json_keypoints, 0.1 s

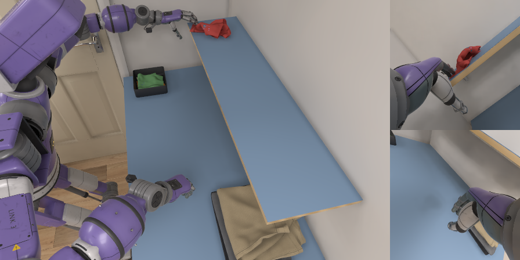R 421 -236 923, -4 8 -100, 87 49 0, 28, tips 15 25 124, 21 68 125, 4 68 125, -12 69 122. L 629 524 1079, 65 -2 -76, -75 14 -64, 91, tips 15 6 124, 21 -101 125, 4 -100 125, -13 -100 122. Base. Camera 416 -625 1700, 13 64 -76, 97 -23 -3
{"right": {"points": [425.7, -245.0, 1042.4, 399.8, -247.5, 922.8, 441.7, -224.1, 922.9], "thumb": [15.0, 25.3, 124.5], "index": [21.3, 68.4, 125.3], "middle": [4.1, 68.2, 125.0], "ring": [-12.1, 69.3, 121.7]}, "left": {"points": [551.3, 526.7, 1170.6, 587.0, 532.3, 1043.4, 670.7, 516.4, 1114.6], "thumb": [14.9, 5.9, 124.5], "index": [20.9, -100.5, 125.5], "middle": [4.1, -99.6, 125.1], "ring": [-13.0, -100.1, 122.1]}, "base": [0.0, 0.0, 0.000]}

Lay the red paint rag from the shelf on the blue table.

{"right": {"points": [425.7, -244.9, 1042.4, 399.9, -247.4, 922.8, 441.7, -224.1, 922.9], "thumb": [15.1, 25.0, 124.5], "index": [21.4, 67.9, 125.5], "middle": [4.1, 68.1, 125.0]}, "left": {"points": [542.8, 525.4, 1170.3, 578.7, 530.8, 1043.4, 661.6, 515.0, 1113.6], "thumb": [14.9, 5.8, 124.5], "index": [20.9, -98.1, 126.1], "middle": [4.1, -99.7, 125.0], "ring": [-13.0, -100.2, 122.1]}, "base": [-0.1, -0.2, 0.000]}
